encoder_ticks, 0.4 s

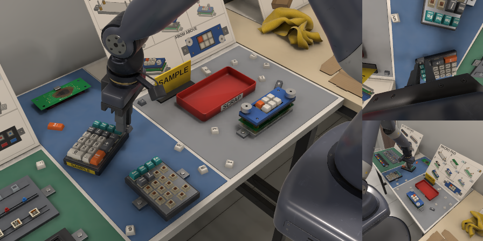R joints -19 50 85 0 38 -1, 533 168 868, 11 4 -99, -35 94 0, 15. Torso joints 539. Base. Camera -10 604 1477, 49 -57 -66, -76 -65 0
1827,2618,3020,2049,2475,2039,15,539,0,0,2048

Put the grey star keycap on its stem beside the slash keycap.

1775,2558,3150,2131,2426,1583,10,539,0,0,2048
